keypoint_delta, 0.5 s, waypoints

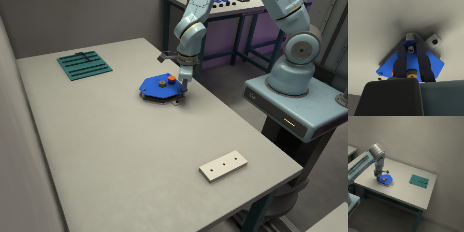R 68 493 803, 0 100 0, -10 0 -99, 17. Base. Camera 543, 4 62 78, 100 -6 0

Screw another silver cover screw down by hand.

R499501496500501496501501505 B500500500
